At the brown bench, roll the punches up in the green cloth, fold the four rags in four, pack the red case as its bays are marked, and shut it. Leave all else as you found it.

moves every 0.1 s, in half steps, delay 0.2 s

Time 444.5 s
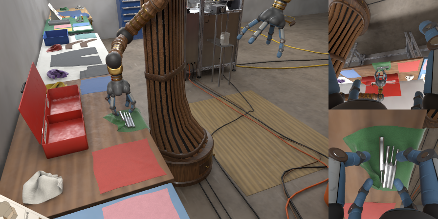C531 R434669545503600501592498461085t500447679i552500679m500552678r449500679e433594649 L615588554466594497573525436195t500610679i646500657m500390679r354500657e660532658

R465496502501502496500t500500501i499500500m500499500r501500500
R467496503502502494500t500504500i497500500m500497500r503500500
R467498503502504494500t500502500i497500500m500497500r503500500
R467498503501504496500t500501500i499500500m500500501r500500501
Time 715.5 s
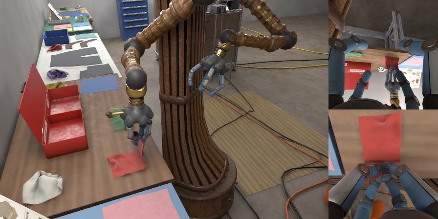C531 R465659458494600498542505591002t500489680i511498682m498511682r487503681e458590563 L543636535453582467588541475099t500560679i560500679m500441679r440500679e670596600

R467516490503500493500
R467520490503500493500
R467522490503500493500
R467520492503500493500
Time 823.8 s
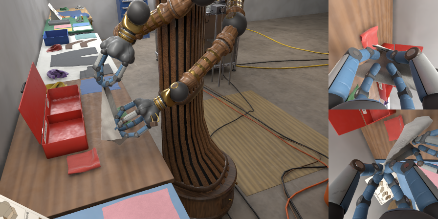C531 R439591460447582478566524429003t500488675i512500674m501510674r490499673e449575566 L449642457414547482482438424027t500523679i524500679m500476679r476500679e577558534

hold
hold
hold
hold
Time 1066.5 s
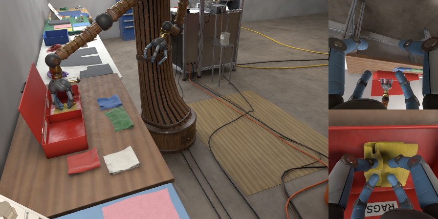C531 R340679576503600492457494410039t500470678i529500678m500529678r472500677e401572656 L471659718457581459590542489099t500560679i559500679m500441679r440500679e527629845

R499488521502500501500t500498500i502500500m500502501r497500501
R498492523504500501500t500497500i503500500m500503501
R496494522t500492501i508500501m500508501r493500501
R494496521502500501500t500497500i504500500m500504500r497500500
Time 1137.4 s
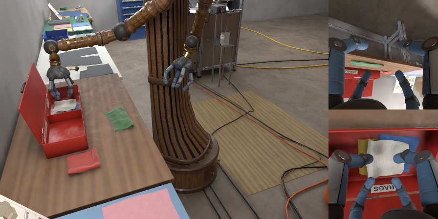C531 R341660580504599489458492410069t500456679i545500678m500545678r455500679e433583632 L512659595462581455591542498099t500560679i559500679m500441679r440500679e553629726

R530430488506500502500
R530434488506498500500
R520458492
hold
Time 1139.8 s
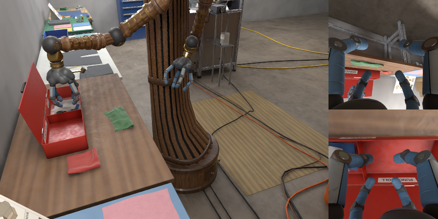C531 R370642524500600500458500409070t500456679i545500678m500545678r455500679e428585610 L512659594462581455591542498099t500560679i559500679m500441679r440500679e553629726

hold
hold
hold
hold
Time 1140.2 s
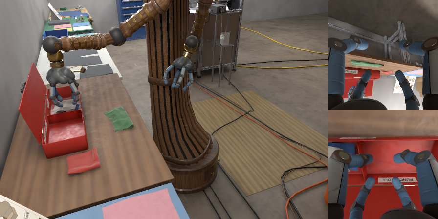C531 R370642524500600500458500409070t500456679i545500678m500545678r455500679e428585610 L512659595462581455591542498099t500560679i559500679m500441679r440500679e553629726

R507502488513500505500
R510508474528500511500
R511510466534498513500
R509510465534500513500
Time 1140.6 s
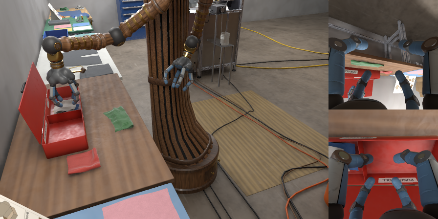C531 R370643524500600501458501409070t500456679i545500678m500545678r455500679e427585608 L512659595462581455591542498099t500560679i559500679m500441679r440500679e553629726

R509508469532500512500
R511508470532500512500
R509508471531500514500
R509510469531498514500
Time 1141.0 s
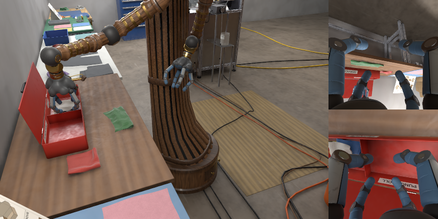C531 R372646517491596528457522412070t500456679i545500678m500545678r455500679e423579592 L512659594462581455591542498099t500560679i559500679m500441679r440500679e553629726

R509510469532498512500
R510510467532500512500
R511510470531500514500
R511512470531498514500
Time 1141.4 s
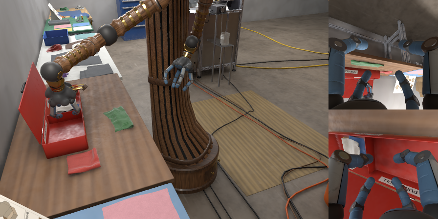C531 R372648511482585550455538419070t500456679i545500678m500545678r455500679e423574572 L512659595462581455591542498099t500560679i559500679m500441679r440500679e553629726

R511510472529498513500
R510508474528500511500
R506504483519500507500
R505500493507498505500
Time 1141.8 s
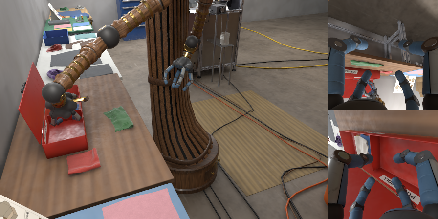C531 R374650505475569568451552430070t500456679i545500678m500545678r455500679e431571549 L512659595462581455591542498099t500560679i559500679m500441679r440500679e553629726

hold
hold
hold
hold
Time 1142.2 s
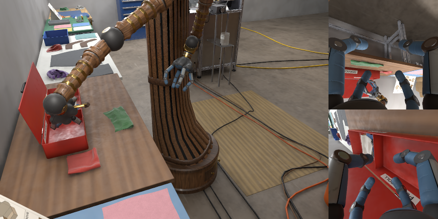C531 R374651502473561574449556435070t500456679i545500678m500545678r455500679e437570538 L512659594462581455591542498099t500560679i559500679m500441679r440500679e553629726

R519496471487500495500
R536492443474500490500
R542488434468500488500
R542490434466500487500
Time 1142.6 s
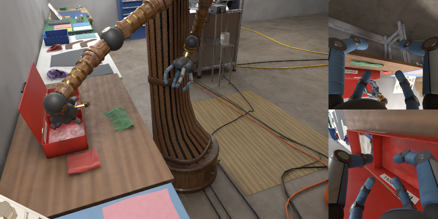C531 R375651500474565572450554433070t500456679i545500678m500545678r455500679e436570539 L512659595462581455591542498099t500560679i559500679m500441679r440500679e553629726

R540490434466500487500
R540492434468502488500
R540492432468502488500
R540494432466500487500
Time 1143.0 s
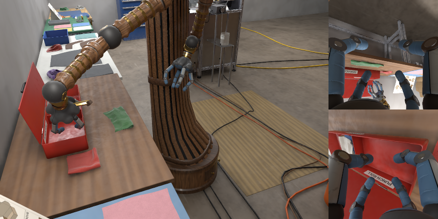C531 R384650484480582554454541421070t500456679i545500678m500545678r455500679e433569543 L512659595462581455591542498099t500560679i559500679m500441679r440500679e553629726

R540492434466500487500
R538496437466500487500e505518508
R534512449466500487500
R531534463466500487500
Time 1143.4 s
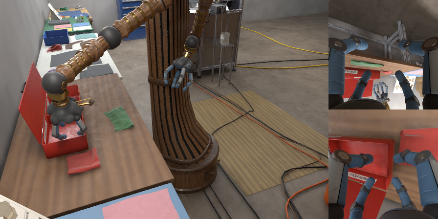C531 R393649469488594533456525413070t500456679i545500678m500545678r455500679e433570544 L512659595462581455591542498099t500560679i559500679m500441679r440500679e553629726

R529542468466500487500
R528548470468500488500
R520564482479500494500
R508576495
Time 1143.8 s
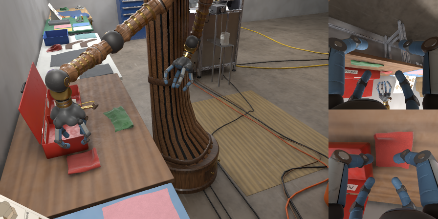C531 R399655458497600509458507410070t500456679i545500678m500545678r455500679e434578550 L512659595462581455591542498099t500560679i559500679m500441679r440500679e553629726

R504552501
R503518503
hold
hold
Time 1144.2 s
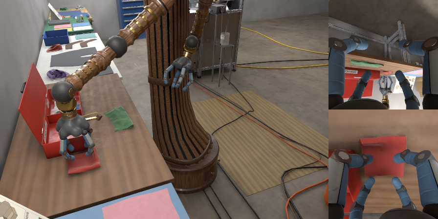C531 R402669455500600500458500409070t500456679i545500678m500545678r455500679e438584552 L512659595462581455591542498099t500560679i559500679m500441679r440500679e553629726

hold
hold
R501514503500496500500
R499532502500492500500
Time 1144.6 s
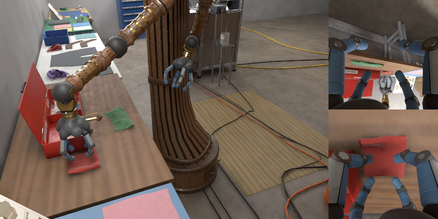C531 R402669455500600500458500409070t500456679i545500678m500545678r455500679e438584552 L512659595462581455591542498099t500560679i559500679m500441679r440500679e553629726

R499540504500490500500
R499536504500490500500
R500524504
R501514503
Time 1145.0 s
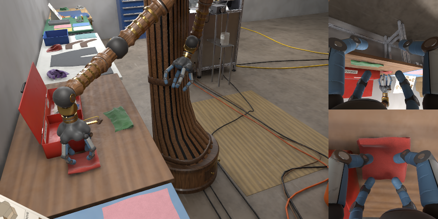C531 R401675455500600500463500407070t500456679i545500678m500545678r455500679e439585551 L512659595462581455591542498099t500560679i559500679m500441679r440500679e553629726

R502510501
R504510501
R504508501
R506508502500498500500
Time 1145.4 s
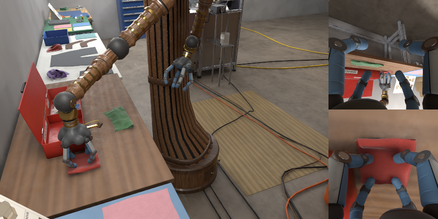C531 R401679455500600500465500406070t500456679i545500678m500545678r455500679e440585549 L512659595462581455591542498099t500560679i559500679m500441679r440500679e553629726

R515506506500496500500
R526504512500492500500i500500501m500500501
R533504514500490500500e507524522
R536504513500490500500t500499501
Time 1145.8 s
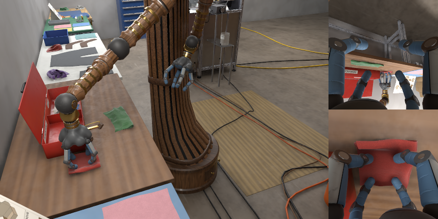C531 R402681456500600500466500406069t500456678i545500678m500545678r455500678e440586550 L512659595462581455591542498099t500560679i559500679m500441679r440500679e553629726

R536504513501492498500
R535504515501492498500
R533504514501492498500t500498501r501499501
R534504513501490498500m501500501
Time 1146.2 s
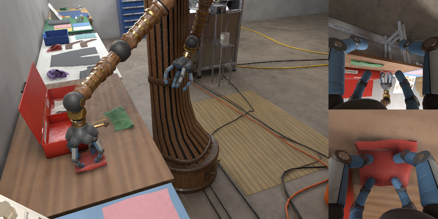C531 R408681458499600500473500404069t500456679i545500679m499545679r455501678e441590555 L512659595462581455591542498099t500560679i559500679m500441679r440500679e553629726

R534506513501490498500
R536506513501490498500t500498500m502500500r501499500
R535506515501492498500
R535506515501492498500r501498500
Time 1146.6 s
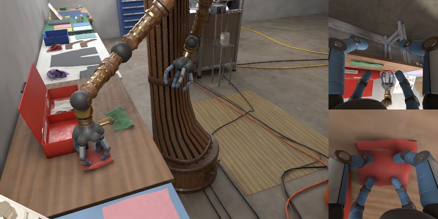C531 R414681460499600500479500402069t500456679i545500679m499545679r455500679e441594560 L512659595462581455591542498099t500560679i559500679m500441679r440500679e553629726

R536504513501490498500r500498500
R536504513501490498500
R534504513501492498500t500498501
R532504512501492498500i500501500
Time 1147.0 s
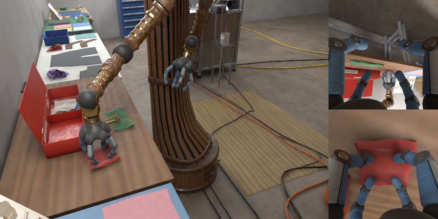C531 R421681463499600499486499401069t500455679i545500679m500544679r455500679e442596564 L512659595462581455591542498099t500560679i559500679m500441679r440500679e553629726

R522504510
Rm501501500
Rr500500501
hold
